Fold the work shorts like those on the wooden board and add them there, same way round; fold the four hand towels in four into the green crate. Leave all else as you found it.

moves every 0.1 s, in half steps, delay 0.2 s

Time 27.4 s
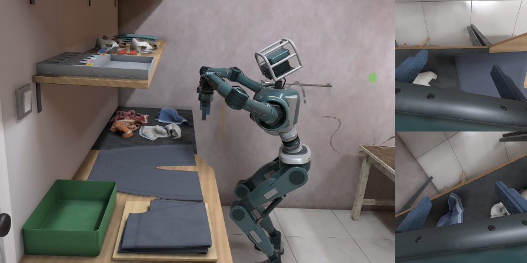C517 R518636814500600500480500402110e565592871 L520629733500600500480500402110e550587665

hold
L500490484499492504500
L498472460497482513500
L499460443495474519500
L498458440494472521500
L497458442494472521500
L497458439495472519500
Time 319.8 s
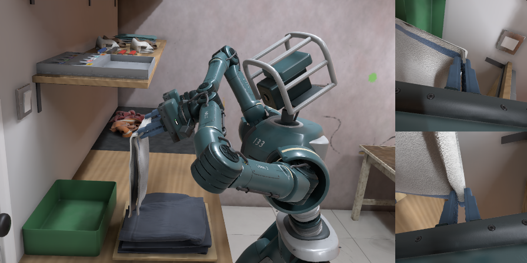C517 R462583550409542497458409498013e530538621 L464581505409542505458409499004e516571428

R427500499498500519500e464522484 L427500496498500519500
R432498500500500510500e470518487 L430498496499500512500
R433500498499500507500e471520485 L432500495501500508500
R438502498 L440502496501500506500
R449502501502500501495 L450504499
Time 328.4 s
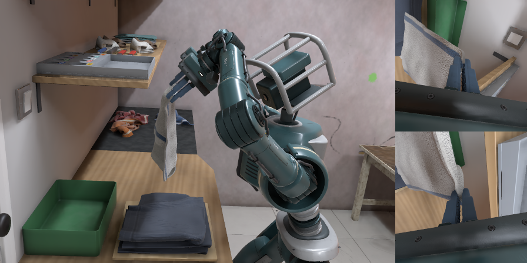C517 R484554553429570497430429497006e534537626 L486554508429570507430429498004e527549437

B499486500
B499485500
B499483500
B498482500
B498481500
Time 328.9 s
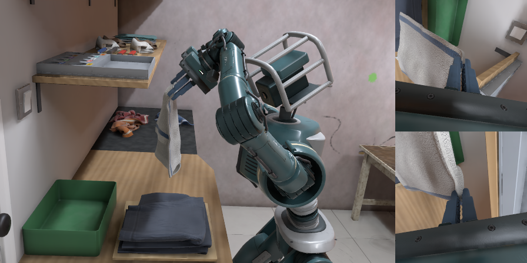C517 R485554561429570497430429497006e534537633 L486554515429570507430429498004e527549444

B498479500
B498478500
B498476500
B498475500
B498474500
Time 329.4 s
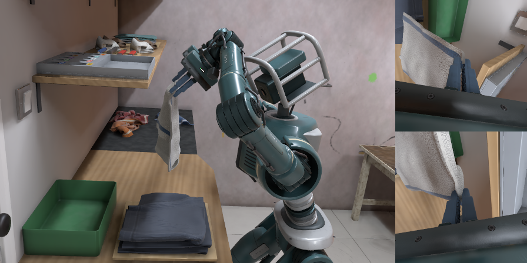C517 R485554571429570497430429497006e535537644 L487554526429570507430429498004e528549455

B498473500
B497471501
B497470501
B497469500
B497469500
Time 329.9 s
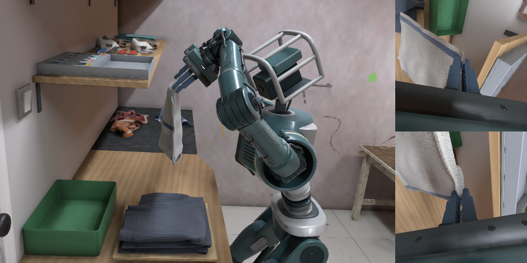C517 R486554586429570497430429497006e536537659 L488554541429570507430429498004e529549469

B497467500
B497466500
B497465500
B497465500
B497464500
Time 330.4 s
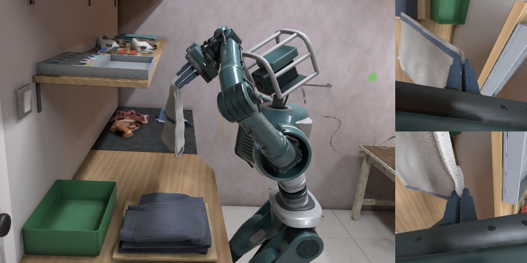C517 R487554604429570497430429497006e537537676 L489554558429570507430429498004e530549487

B497463500
B497462500
B497462500
B497462500
B496461500
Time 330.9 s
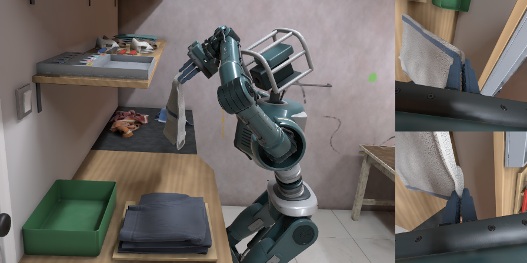C517 R488554624429570497430429497006e538537696 L490554579429570507430429498004e531549507

B496460501
B496460501
B497460500
B497460500
B496459500
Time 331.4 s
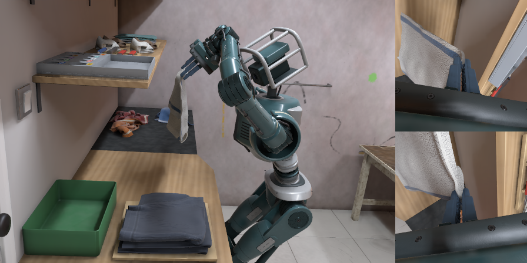C517 R490554645429570497430429497006e539537718 L491554600429570507430429498004e533549529

B496459500
B496459500
B497459500
B497459500
B496459500
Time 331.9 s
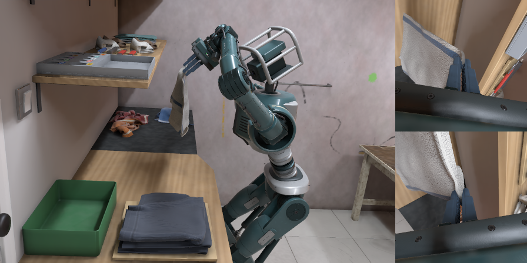C517 R491554668429570497430429497006e540537740 L492554623429570507430429498004e534549551

B496460500
B497460500
B497460500
B496461501
B496461501
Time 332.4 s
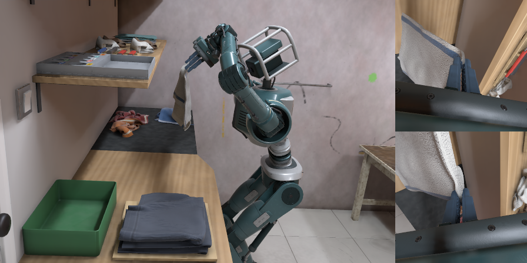C517 R492554690429570497430429497006e541537763 L494554645429570507430429498004e535549573

B497461500
B497462500
B497463500
B497464500
R500500500 B497464500
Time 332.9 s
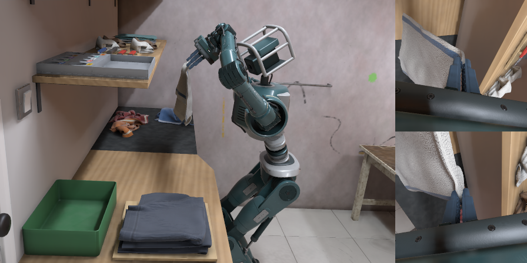C517 R493554711429570497430429497006e542537784 L495554666429570506430429498004e536549595

B497465500
B497466500
B497467500
B497468500
B497468500
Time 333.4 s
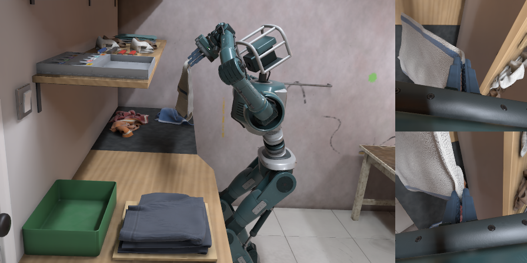C517 R494554731429570497430429497006e543537804 L496554686429570506430429498004e537549614

B497469500
B497471500
B498473500
B498473501
B498474501
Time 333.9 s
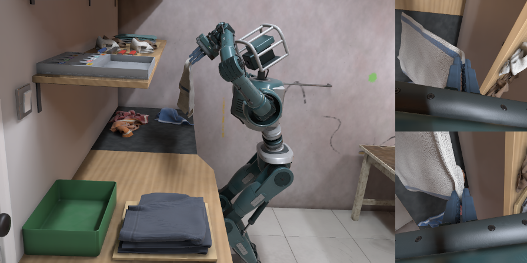C517 R495554748429570497430429497006e544537821 L497554703429570506430429498004e538549631

B498476500
B498477499
B498479500
B498480500
B498481500
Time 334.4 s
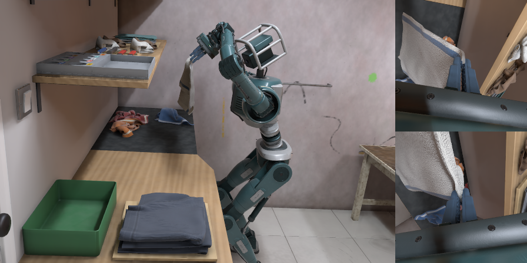C517 R496554762429570497430429497006e545537835 L497554717429570506430429498004e539549645

B498482500
B499484500
B499486500
B499488500
B499489500
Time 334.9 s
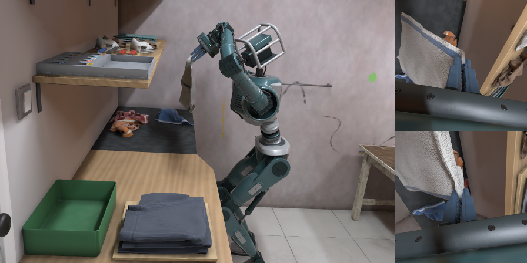C517 R496554772429570497430429497006e545537845 L498554727429570506430429498004e539549655

B499490500
B499491500
B499493500
B500495500
hold
